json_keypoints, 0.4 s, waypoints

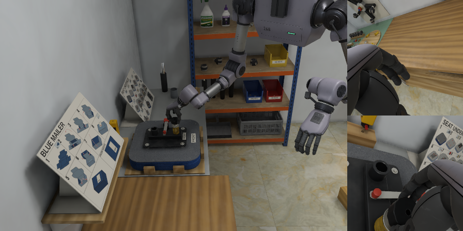R 394 -413 210, 0 1 -100, 16 -99 -1, 39, tips 15 19 124, 23 72 125, 5 73 125, -12 43 56, -28 40 51. L 389 330 417, 0 0 -100, -100 0 0, 60, tips 15 -9 125, 24 -85 126, 5 -85 125, -14 -85 122, -36 -85 110. Base. Camera 1329 711 1143, -54 -66 -52, -74 67 -7
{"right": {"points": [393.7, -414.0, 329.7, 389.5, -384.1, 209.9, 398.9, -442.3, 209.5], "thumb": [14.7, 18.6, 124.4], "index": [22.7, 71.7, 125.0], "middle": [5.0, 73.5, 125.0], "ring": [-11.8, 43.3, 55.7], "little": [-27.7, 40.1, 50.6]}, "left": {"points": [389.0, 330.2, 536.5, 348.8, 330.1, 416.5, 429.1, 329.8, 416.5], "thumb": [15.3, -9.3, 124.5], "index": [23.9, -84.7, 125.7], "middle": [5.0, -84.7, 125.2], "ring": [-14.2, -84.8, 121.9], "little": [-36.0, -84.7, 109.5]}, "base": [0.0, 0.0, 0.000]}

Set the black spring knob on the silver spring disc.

{"right": {"points": [393.3, -417.5, 328.6, 407.3, -399.8, 208.8, 380.4, -434.7, 208.5], "thumb": [19.3, 50.7, 115.3], "index": [21.9, 57.3, 121.1], "middle": [5.0, 57.7, 120.0], "ring": [-11.7, 43.4, 55.7], "little": [-27.5, 40.2, 50.5]}, "left": {"points": [389.4, 330.1, 536.7, 349.4, 329.8, 416.7, 429.4, 329.5, 416.6], "thumb": [15.3, -9.6, 124.5], "index": [24.0, -84.5, 125.7], "middle": [5.0, -84.6, 125.2], "ring": [-14.1, -84.3, 121.8], "little": [-35.9, -84.7, 109.5]}, "base": [-0.2, -0.1, 0.000]}
